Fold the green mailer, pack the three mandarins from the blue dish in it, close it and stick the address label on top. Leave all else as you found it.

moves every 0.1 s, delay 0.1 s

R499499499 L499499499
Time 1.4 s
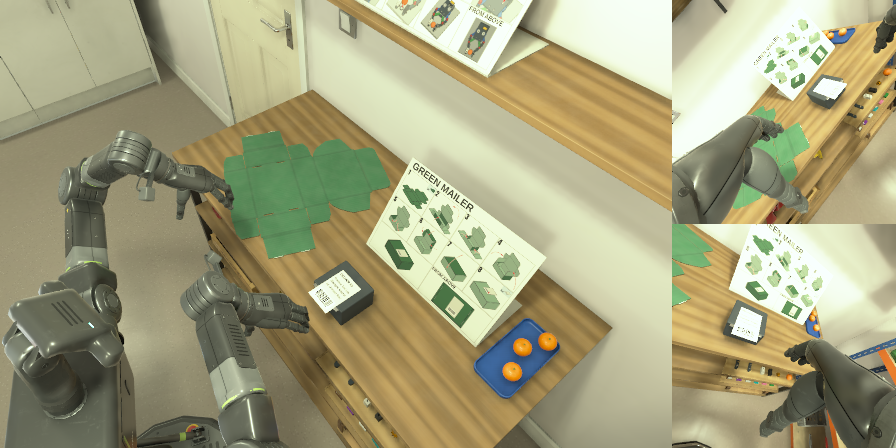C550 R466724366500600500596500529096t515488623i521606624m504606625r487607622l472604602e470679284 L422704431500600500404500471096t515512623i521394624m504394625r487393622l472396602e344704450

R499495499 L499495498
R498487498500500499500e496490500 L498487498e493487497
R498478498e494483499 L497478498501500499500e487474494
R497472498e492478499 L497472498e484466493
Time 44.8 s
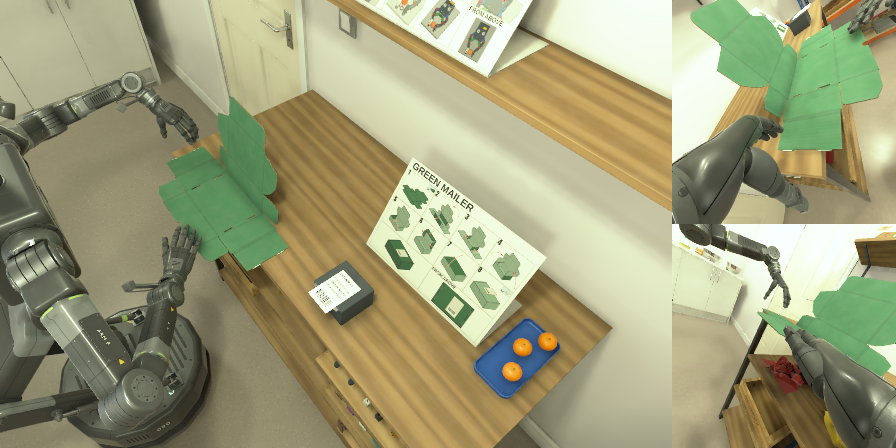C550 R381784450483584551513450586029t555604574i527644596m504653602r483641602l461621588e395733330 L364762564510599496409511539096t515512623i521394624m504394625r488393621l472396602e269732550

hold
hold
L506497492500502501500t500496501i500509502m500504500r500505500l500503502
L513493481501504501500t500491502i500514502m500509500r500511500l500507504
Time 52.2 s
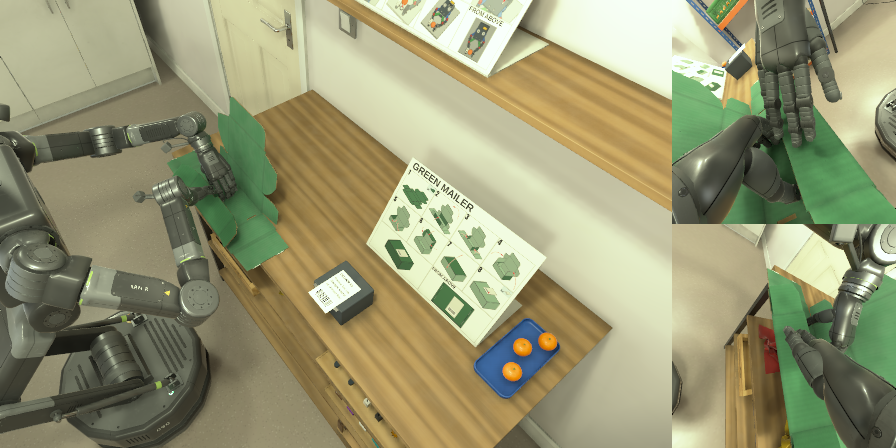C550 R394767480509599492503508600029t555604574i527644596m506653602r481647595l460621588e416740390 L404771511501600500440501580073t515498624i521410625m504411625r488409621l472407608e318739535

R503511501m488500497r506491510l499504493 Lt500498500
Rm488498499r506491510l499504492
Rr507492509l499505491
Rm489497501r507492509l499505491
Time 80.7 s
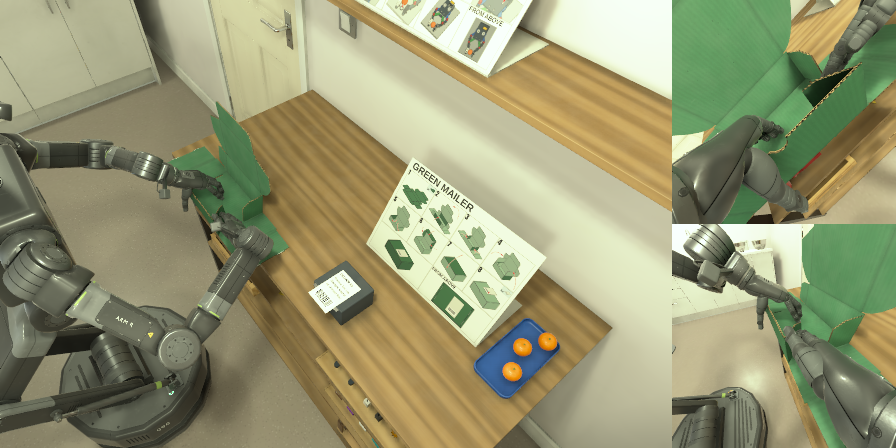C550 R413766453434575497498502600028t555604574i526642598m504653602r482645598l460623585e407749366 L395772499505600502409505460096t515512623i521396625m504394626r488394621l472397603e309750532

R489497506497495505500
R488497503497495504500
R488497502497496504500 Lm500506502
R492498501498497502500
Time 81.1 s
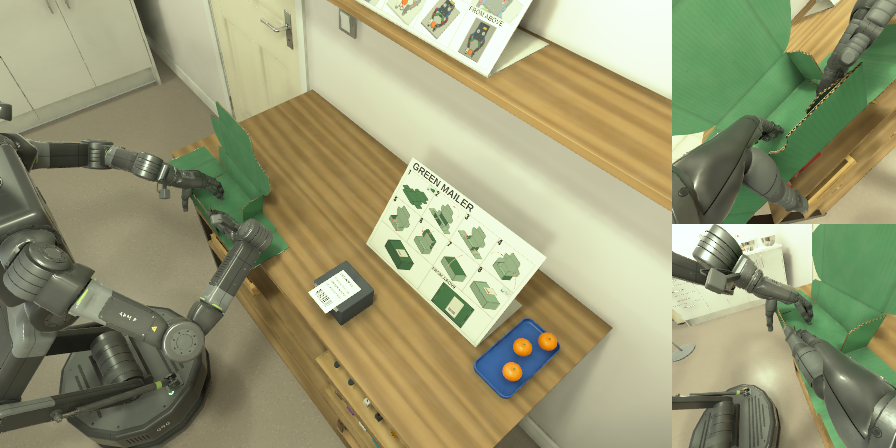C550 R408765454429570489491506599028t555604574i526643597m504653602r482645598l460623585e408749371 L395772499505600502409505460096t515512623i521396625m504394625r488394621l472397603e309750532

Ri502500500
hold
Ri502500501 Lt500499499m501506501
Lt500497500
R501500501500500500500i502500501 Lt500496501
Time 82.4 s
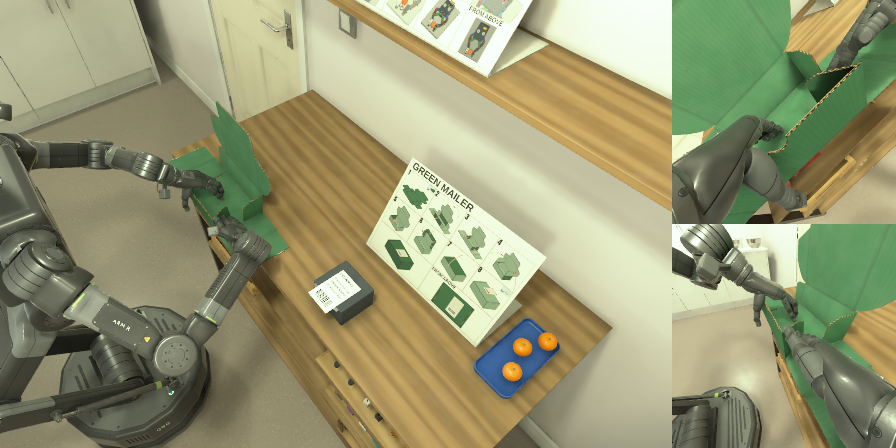C550 R415767449439579503504499600028t555604574i527641600m504653602r482645598l460623585e405748361 L395772499504600502409505460096t515507623i521396625m504394625r488394621l472397603e309750532

R500504487502505494500
R499502488502504494500 Lt500502500
R499502487503501491500i500500499 Lt500503499
R499503487504498487500 Lt499504498
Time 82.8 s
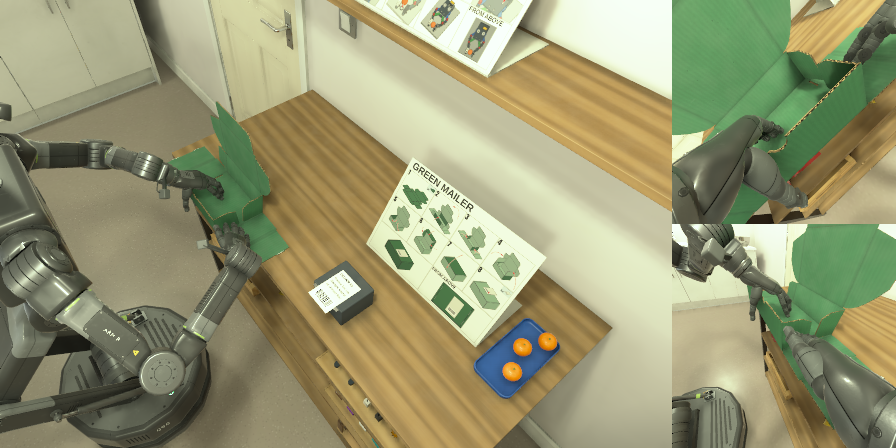C550 R416769444447584511511494599027t555604574i526640601m504653602r482645598l460623585e401747351 L395772499504600502409505460096t516508624i521396625m504393625r488394621l472397603e309750532

R499504487505496485500i500500499 Lt499504499
R499504487506495485500i501505494 Lt499502500
R500504486506495485500
R500503487505495484500
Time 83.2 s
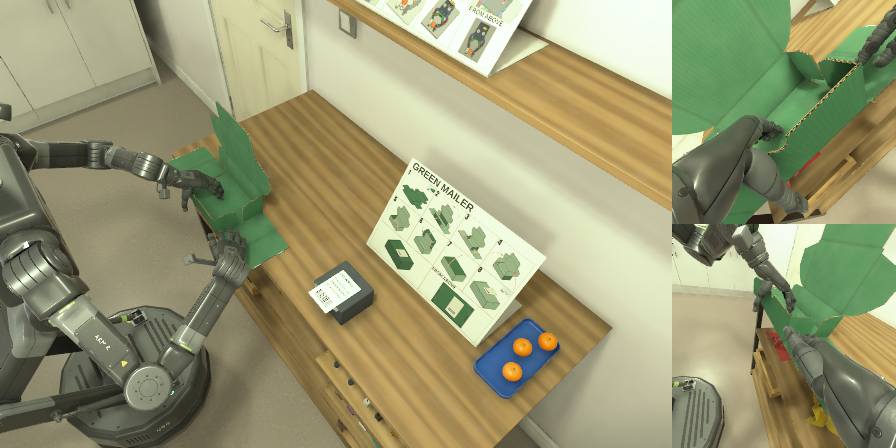C550 R416771438464592516505485599026t555604574i526638604m504653602r482645598l460623585e396745342 L395772498504600502409505460096t515513622i521396625m504393625r488394621l472397603e309750532

R501502487505495484500
R501502488505496484500i500503496
R502502488505496485500 Lt501499500
R502502489505496486500 Lm501507502
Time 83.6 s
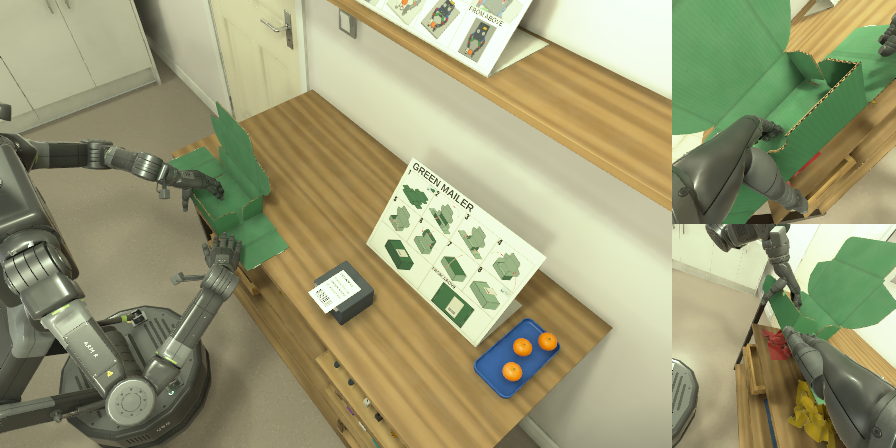C550 R417772432485596521495477597027t555604574i527641601m504653602r482645598l460623585e391742333 L395772498504600502409505460096t515512623i521396625m504393625r488394621l472397603e309750532

R501501494503497491500
Lt500501500
R501500501
R501500501
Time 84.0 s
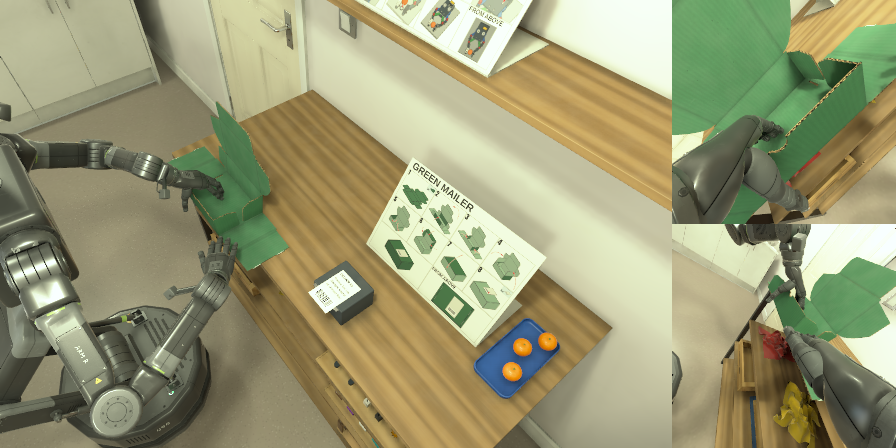C550 R418773429497597526487474596027t555604574i526641601m504653602r482645598l460623585e386740329 L395772499504600502409505460096t515512623i521396625m504393625r488394621l472397603e309750532

hold
hold
R494504492502507500500 Lm500507502
R488509482504514500500
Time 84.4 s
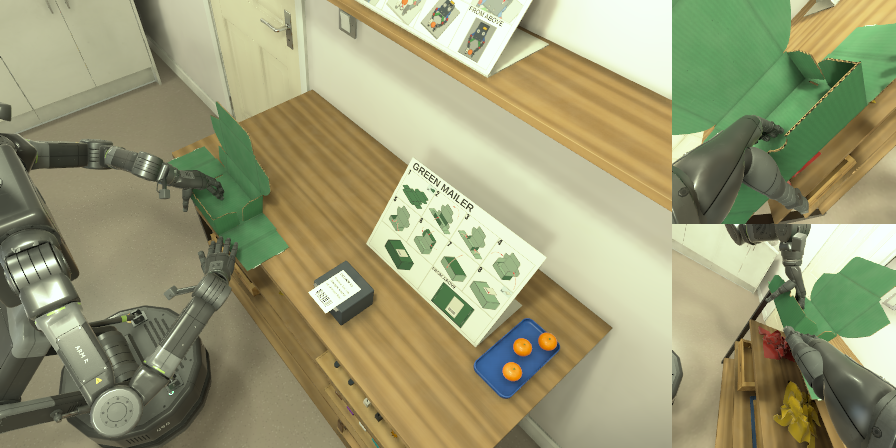C550 R418773429497597526488474596027t555604574i526641601m504653602r482645598l460623585e386740329 L395772499504600502409505460096t515513623i521396625m504393625r488394621l472397603e309750532

R484511477505518500500 Lt500499500
R485510478505519499500
R487512479505518499500
R491515481504516500500 Lt500501500
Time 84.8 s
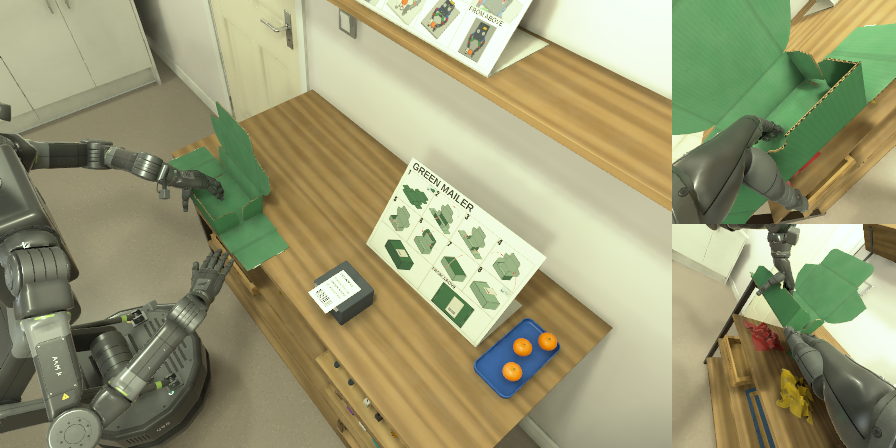C550 R412777419505594533512467593027t555604574i526641601m504653602r482645598l460623585e368741319 L395772498504600502409505460096t515511623i521396625m504393625r488394621l472397603e309750532

R500520484503512500500
R508526488502508500500
R517531491
R523531496 Lt500499500m500508502
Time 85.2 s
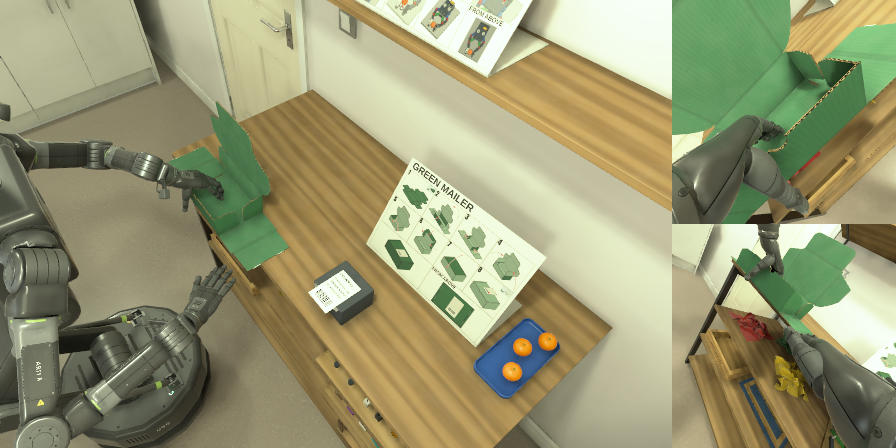C550 R413786413511593536527462589027t555604574i526641601m504653602r482645598l460623585e351745318 L395772499504600502409505460096t515513623i521396625m504393625r488394621l472397603e309750532

R530521508 Lm500508502
R533509519 Lm500508503
R523501517
hold
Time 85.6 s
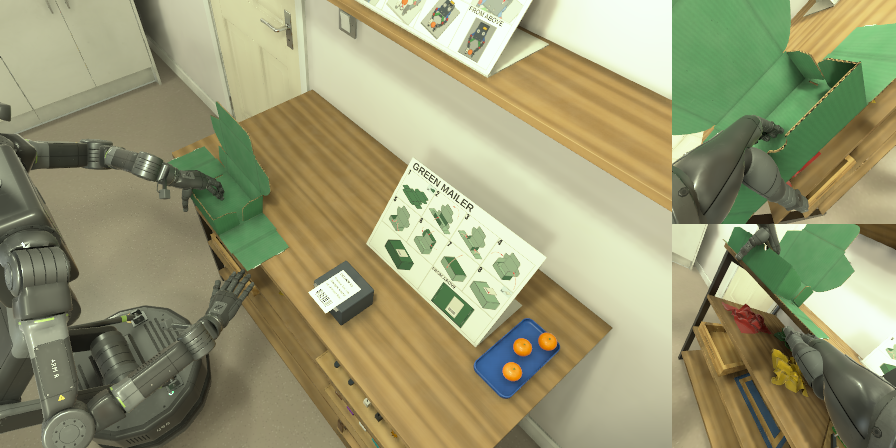C550 R425793416510593536526462589027t555604574i526641601m504653602r482645598l460623585e359750323 L395772499504600502409505460096t515512623i521396625m504393625r488394621l472397603e309750532

R500500501
hold
R501500501
hold
R502494502499499500500
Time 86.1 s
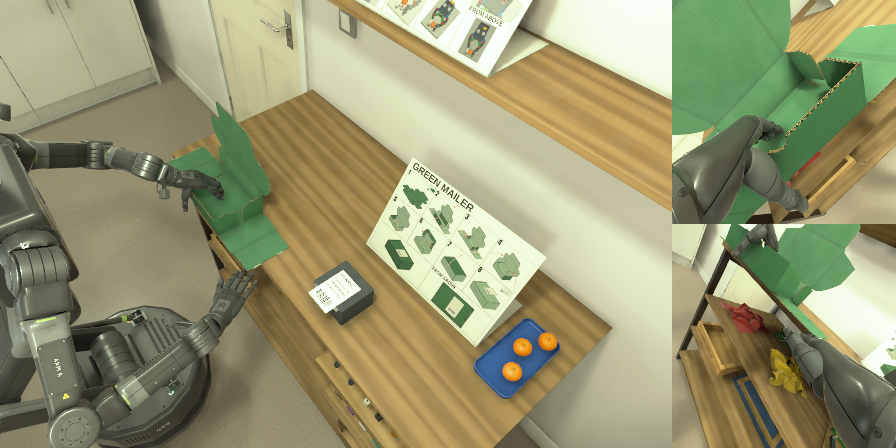C550 R425793417511593536526462589027t555604574i526641601m504653602r482645598l460623585e361751324 L395772498504600502409505460096t515512623i521396625m504393625r488394621l472397603e309750532

R503482501499497500500 Lm501508502
R505472501498494500500
R507467502498492501500
R509467504497490501500
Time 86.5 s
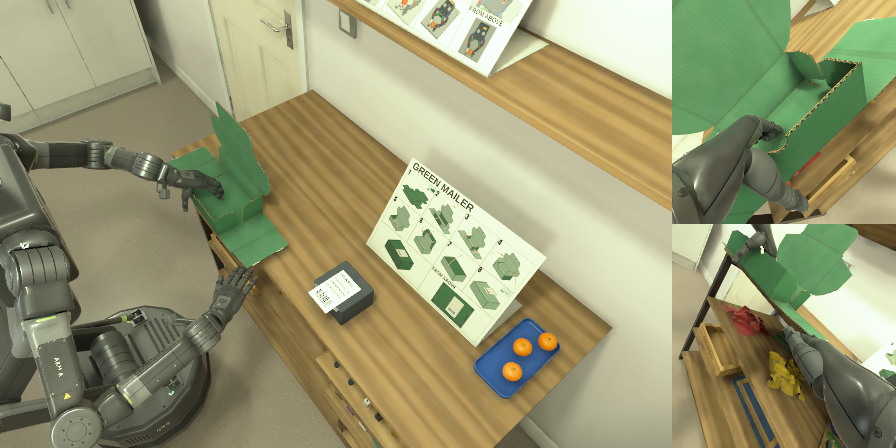C550 R426787417509593535523463590027t555604574i526641601m505653602r482645598l460623585e365748323 L395772499504600502409505460096t515512623i521396625m504393625r488394621l472397603e309750532

R510467506497488501500
R509468508497486500500m499501499
R509470511497485500500 Lm500509502
R509471514497484500500
